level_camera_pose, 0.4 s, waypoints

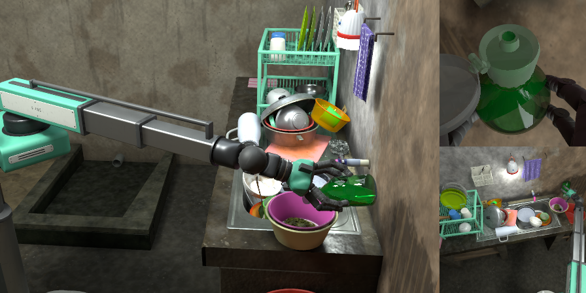R 309 674 1103, 94 33 -8, 25 -50 83, 68, tips 19 -43 147, 18 41 147, -18 40 146, -18 -42 146. Camera 883, -1 44 90, 100 1 0
R577669526594533492525450583068t500500500i500500500m500500500r500500500

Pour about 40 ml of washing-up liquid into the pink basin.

R577668526594533492525450583051t500522496i501467492m501466491r501536491
